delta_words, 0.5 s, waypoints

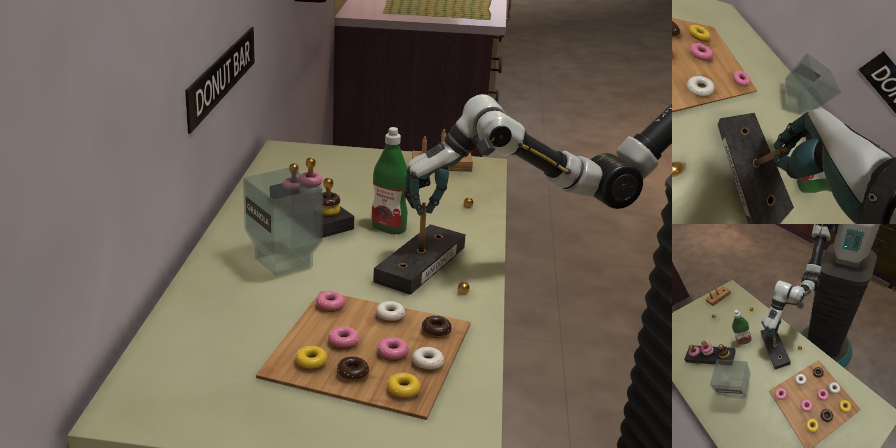R 192 798 1682, -5 100 0, -99 -5 -11, 3, tips 15 36 124, 23 55 126, 6 53 125, -11 43 56, -22 42 51. Base. Camera 935, 1 45 89, 100 -1 0

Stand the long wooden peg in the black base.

R right 2 up 14 tipaway 0 open 37t500478499i499521499m500526499r500498505l501498505 B500500500
